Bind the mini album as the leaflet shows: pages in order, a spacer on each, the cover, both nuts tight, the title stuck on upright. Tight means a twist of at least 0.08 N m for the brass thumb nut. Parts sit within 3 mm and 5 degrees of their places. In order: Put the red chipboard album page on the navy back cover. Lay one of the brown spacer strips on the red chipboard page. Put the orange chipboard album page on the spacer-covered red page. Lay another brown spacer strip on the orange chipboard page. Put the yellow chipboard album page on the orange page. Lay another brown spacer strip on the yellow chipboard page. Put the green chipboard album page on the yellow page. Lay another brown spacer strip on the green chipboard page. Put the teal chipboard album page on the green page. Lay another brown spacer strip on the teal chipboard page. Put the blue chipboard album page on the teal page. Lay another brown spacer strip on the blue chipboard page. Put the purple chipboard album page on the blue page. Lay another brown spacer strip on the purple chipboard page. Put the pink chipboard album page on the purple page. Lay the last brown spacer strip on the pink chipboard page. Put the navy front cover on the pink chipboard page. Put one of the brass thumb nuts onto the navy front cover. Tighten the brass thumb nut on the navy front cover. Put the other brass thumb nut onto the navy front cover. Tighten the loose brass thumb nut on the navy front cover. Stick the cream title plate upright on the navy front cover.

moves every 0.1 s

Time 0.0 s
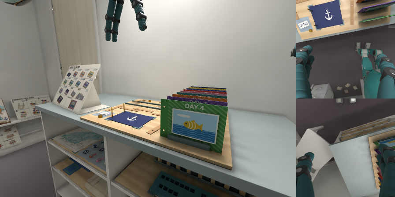C512 R564491279500600500430500571126t500425646i512574647m488574647e603460222 L482473341500600500571500429126t500575645i512426647m488426647e416449331 E545512

hold
R500499500 L500502500
R500498500e500502502 L500506500e501505501
Re501505504 L501511501e502510502
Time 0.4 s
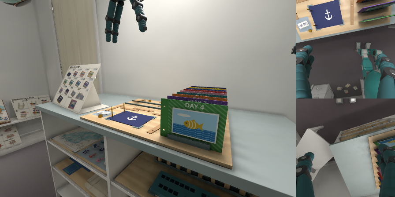C512 R564490280499600500430499571126t500425646i512574647m488574647e603459223 L482474341500600500571500429126t500575645i512426647m488426647e416448331 E545512

Re501508506 L501514501499500501500e502514502
Re501509506 L500515500e501516501
Re500510507 L499517500e500518501
Re500509506 L500518500e500519501
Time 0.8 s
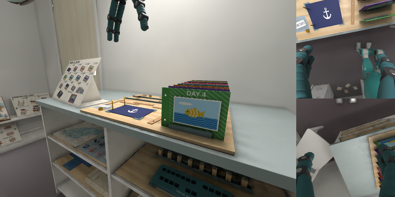C512 R565481280499600500430499571126t500425646i512574647m488574647e604455226 L483473342499600499571500429126t500575645i512426647m488426647e417447333 E545512

Re500506504 L500517500e500519501
R500501500e500504502 L500516499e500519501
Re499501501 L499514499e499516500
Re499501500 L499511500501500499500e499513500
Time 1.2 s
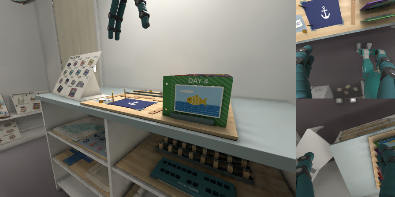C512 R565473281499600500430499571126t500425646i512574647m488574647e605448228 L484471343500600499571500429126t500575645i512426647m488426647e418446334 E545512

R500500500e499501500 L500508500e499509500
Le501504500
L500501499
hold
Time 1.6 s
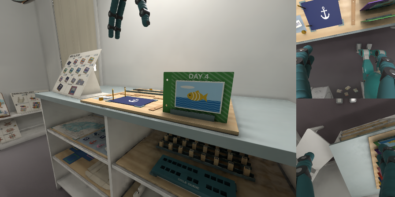C512 R565471281499600500430500571126t500425646i512574647m488574647e605447228 L484470343500600500571500429126t500575645i512426647m488426647e417447334 E545512

hold
hold
E445500
hold
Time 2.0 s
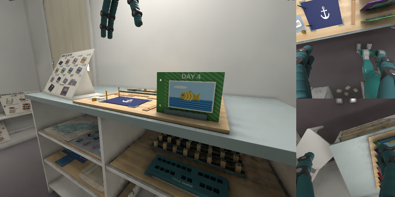C512 R560471287499600500423499564126t500425646i512574647m488574647e604447238 L473470341500600500577500436126t500575645i512426647m488426647e407446325 E540512

hold
hold
hold
hold
hold
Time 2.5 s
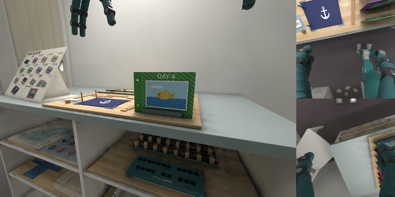C512 R553471293499600500418499557126t500425646i512574647m488574647e602447249 L462470338500600500583500444126t500575645i512426647m488426647e398446316 E534512

L501500501500499500500
L503501501499496500500
L505502502499493499500
L508502503498489499500
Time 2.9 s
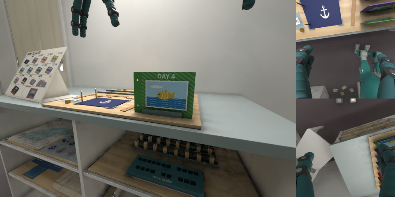C512 R553471293499600500418499557126t500425646i512574647m488574647e602447249 L463471339501600499587498451126t500575645i512426647m488426647e399447317 E534512

L511502503497485499500e508500507
L515502503497482499500e509498507
L517501503497479499500e512499509
L520501503497476500500e514498510
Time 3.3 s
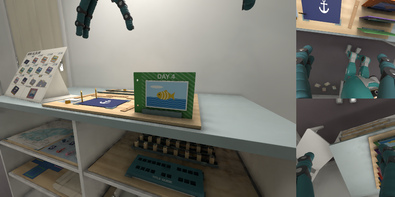C512 R553471293499600500418500557126t500425646i512574647m488574647e602447249 L470471340503600494597496478126t500575645i512426647m488426647e403447321 E534512

L521500503497474501500e516496510
L523498503498472502500e518494510
L523498502498471503500e519492509
L523496501499470503500e519488507
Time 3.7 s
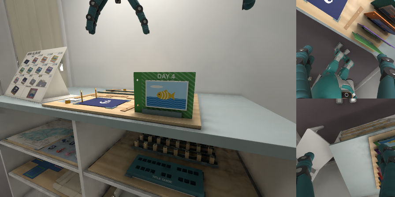C512 R553471293499600500418500557126t500425646i512574647m488574647e602447249 L480470341502600492598500520126t500575645i512426647m488426647e411444326 E534512

L522494501501470504500e519486505
L521493501502470504500e519483503
L519492501503470504500e518484502
L516491501503472504500e517482500
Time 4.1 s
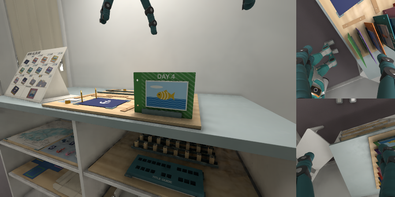C512 R553471293499600500418500557126t500425646i512574647m488574647e602447249 L488467341498600496579504561126t500575645i512426647m488426647e420438327 E534512

L513492501504474504500e515482498
L511491501505476503500e512483496
L509492501504479502500e510485496
R500500500 L506493501504483502500e508487496
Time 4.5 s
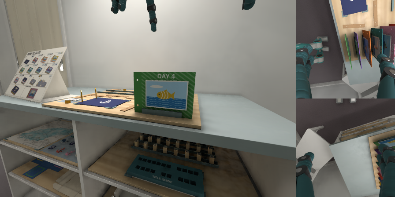C512 R553471293499600500418500557126t500425646i512574647m488574647e602447249 L493463342494600501554502584126t500575645i512426647m488426647e425430326 E534512

L504494501503487502500e506490497
L503496501502492501500e504494498
L501498501501496500500
L500500500
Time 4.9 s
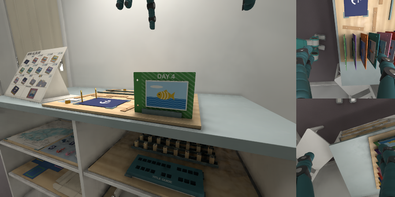C512 R553471293499600500418499557126t500425646i512574647m488574647e602447249 L493462342493600503544500590126t500575645i512426647m488426647e427427325 E534512

hold
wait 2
B501502500
B502505501
B504510502
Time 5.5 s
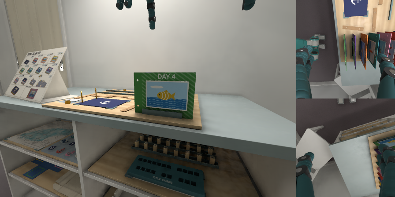C512 R553471293499600500418499557126t500425646i512574647m488574647e602447249 L493462342493600503545500590126t500575645i512426647m488426647e427428325 E534512

B507515503
B509519504
B510522505
B511525506
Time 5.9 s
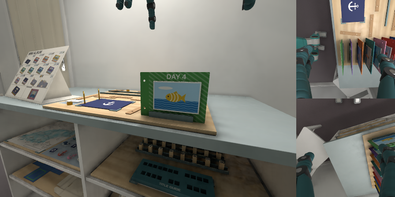C512 R553471293499600500418499557126t500425646i512574647m488574647e602447248 L493462342493600503545500590126t500575645i512426647m488426647e427427325 E534512

B513528507
B514531507
B515533507
B516535507
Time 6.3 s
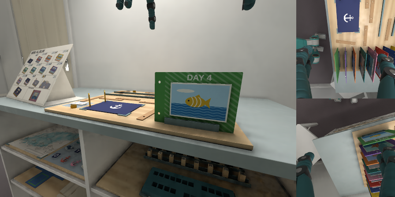C512 R553471293499600500418499557126t500425646i512574647m488574647e602447248 L493462342493600503545500590126t500575645i512426647m488426647e427428325 E534512

B516537508
B517538509
B517538509
B517538508
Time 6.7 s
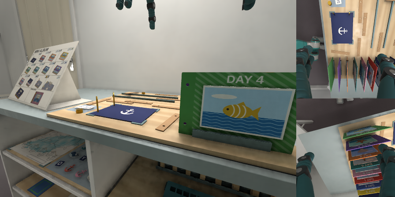C512 R553471293499600500418499557126t500425646i512574647m488574647e602447248 L493462342493600503545500590126t500575645i512426647m488426647e427428325 E534512

B517538508
B516537508
B515535508
B515533507
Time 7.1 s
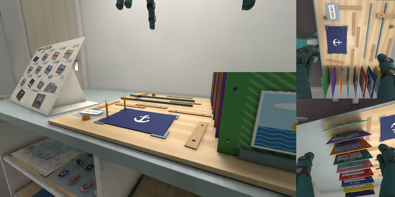C512 R553471293499600500418500557126t500425646i512574647m488574647e602447248 L493462342493600503545500590126t500575645i512426647m488426647e427427325 E534512

B514530507
B513527506
B511524505
B509521504
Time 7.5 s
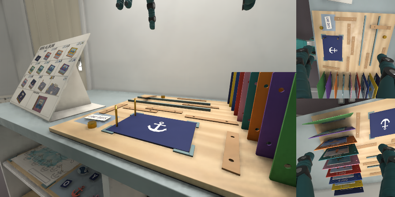C512 R553471293499600500418500557126t500425646i512574647m488574647e602447248 L493462342493600503545500590126t500575645i512426647m488426647e427428325 E534512

B508518504
B506514503
B504509502
B502504501
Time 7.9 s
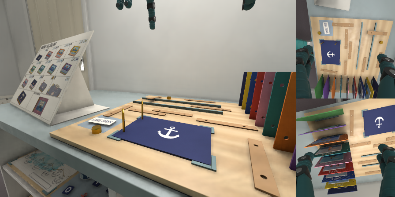C512 R553471293500600500418500557126t500425646i512574647m488574647e602447248 L493462342493600503545500590126t500575645i512426647m488426647e427427325 E534512

hold
hold
hold
hold
hold
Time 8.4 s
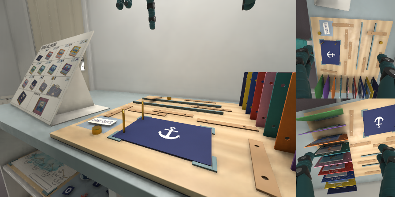C512 R553471293499600500418499557126t500425646i512574647m488574647e602447248 L493462342493600503545500590126t500575645i512426647m488426647e427428325 E534512

hold
R500501502501500501500
R500502505502501502500
R500503507503502503500e503500497
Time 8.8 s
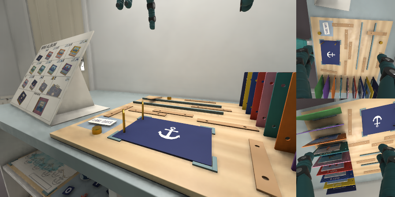C512 R553472295497600502418497557126t500425646i512574647m488574647e602447248 L493462342493600503545500589126t500575645i512426647m488426647e427428325 E534512

R500504509504502504500e506501494
R500504511505502505500e506501494
R500505514506502506500e506504495
R500505516507503507500e507505494
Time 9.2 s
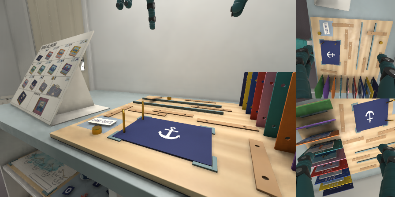C512 R553473300490599510421486559126t500425646i512574647m488574647e605448246 L493462342493600503545500590126t500575645i512426647m488426647e427427325 E534512

R502506518508503508500e509506492
R503505521510504509500e510504490
R505504523511504509500e511504488
R506504525512504509500e510505489
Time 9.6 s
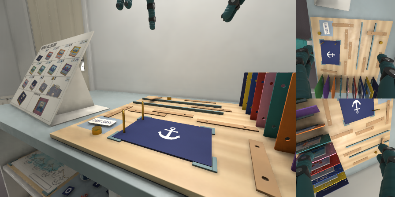C512 R554475310478594525427467560126t500425646i512574647m488574647e609450242 L493462342493600503545500590126t500575645i512426647m488426647e427427325 E534512

R509503527513504509500e511507488
R512501528515505509500e512507486
R515499529516505509500e512504484
R518498529517505508500e512505483
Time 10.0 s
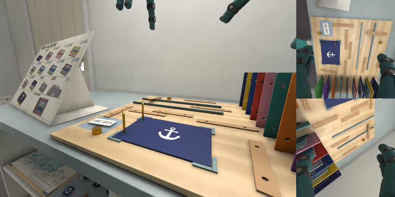C512 R560476323469583547437445555126t500425646i512574647m488574647e613453237 L493462342493600503545500589126t500575645i512426647m488426647e427428325 E534512

R522495529519505507500e512507483
R526493528520506507500e512508482
R529491526521506506500e512506480
R532489524522506504500e512507479
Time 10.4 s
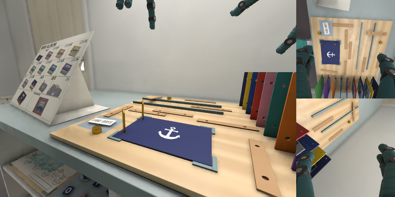C512 R571472335468562571447425541126t500425646i512574647m488574647e618455229 L493462342493600503545500589126t500575645i512426647m488426647e427428325 E534512

R535486521523506503500e511507480
R538483519524506502500e510506480
R540480516525506501500e509504480
R539476512526505499500e507504482
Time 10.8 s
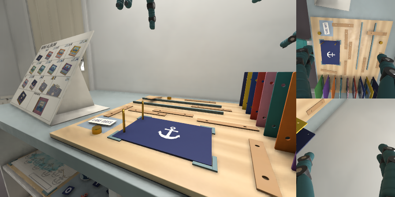C512 R588463344474532591451414516126t500425646i512574647m488574647e622457221 L493462342493600503545500590126t500575645i512426647m488426647e427428325 E534512

R537474508527504497500e507506483
R535471503528503495500e505507486 Le501502501
R531468499528502493500e504505487
R524467494528500492500
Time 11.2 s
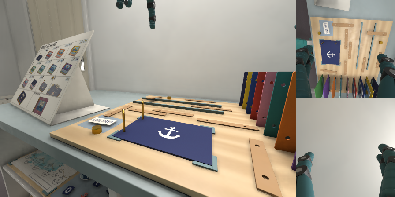C512 R603449344479495598444419483126t500425646i512574647m488574647e625459215 L493462342493600503545500589126t500575645i512426647m488426647e427428325 E534512

R516468490527497489500
R509471486526494487500e501503496 Le500500500
R499472482525491484500e501503497
R491480479522489481500e500502500 Le500499499
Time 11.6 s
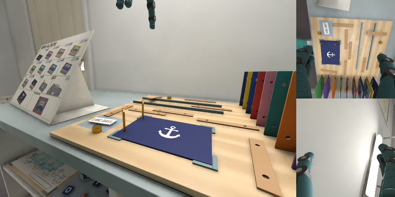C512 R605436337464466587432445451126t500425646i512574647m488574647e625460213 L493462342493600503545500590126t500575645i512426647m488426647e427427325 E534512

R485486477519487478500e499499501
R482492476516485476500e499497503
R482504479511485475500e497496505
R483511481506486475500e499493505
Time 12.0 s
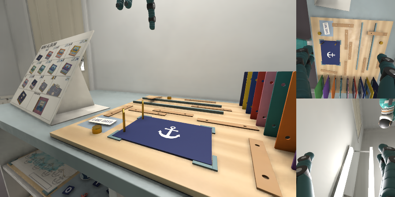C512 R596435327435468569432483428126t500425646i512574647m488574647e625460213 L493462342493600503545500590126t500575645i512426647m488426647e427428325 E534512

R485512482503486475500e497489505
R490519484500488475500e497490505
R496523485497489475500e497491506
R501525486495491476500e497491504
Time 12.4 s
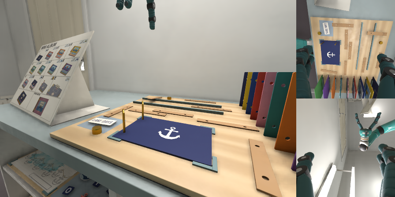C512 R593444320417497556444505417126t500425646i512574647m488574647e624456215 L493462342493600503545500590126t500575645i512426647m488426647e427427325 E534512

R505526487493492477500e497492506
R510526487491494478500e497491504
R514525487490495480500e497492505
R517524487490496482500
